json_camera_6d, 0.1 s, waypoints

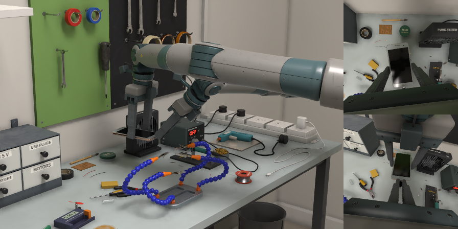R -35 63 1850, -58 63 52, 51 -22 83, 10. L -109 56 1892, -9 95 30, 50 -22 84, 77. Camera 689, 1 -97 -26
{"right": {"position": [-0.035, 0.063, 1.850], "rotation": [-0.638, -0.746, 0.194, 0.509, -0.219, 0.832], "gripper": 0.010}, "left": {"position": [-0.109, 0.056, 1.892], "rotation": [-0.862, -0.229, 0.452, 0.498, -0.220, 0.839], "gripper": 0.077}}

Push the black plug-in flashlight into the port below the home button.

{"right": {"position": [-0.035, 0.062, 1.852], "rotation": [-0.640, -0.747, 0.183, 0.502, -0.226, 0.835], "gripper": 0.000}, "left": {"position": [-0.107, 0.056, 1.891], "rotation": [-0.861, -0.218, 0.460, 0.503, -0.224, 0.835], "gripper": 0.067}}
